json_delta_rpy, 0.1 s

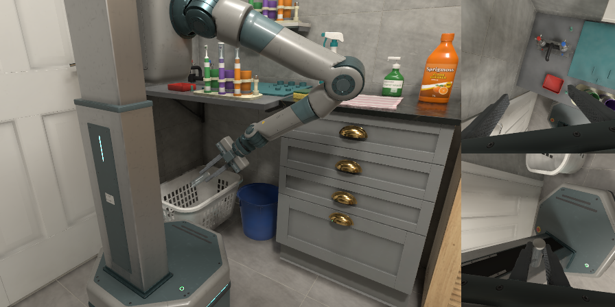R 124 -161 626, -28 70 -66, 7 -67 -74, 25. L 497 262 1335, 7 31 -95, 42 -87 -25, 128. Base. Camera -654 -836 1093, 76 55 -35, 58 -81 -1

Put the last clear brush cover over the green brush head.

{"right": {"position": {"x": -5.0, "y": -5.1, "z": 23.0}, "rotation": {"roll": 1.6, "pitch": 0.8, "yaw": 2.3}, "grip": 0.18}}
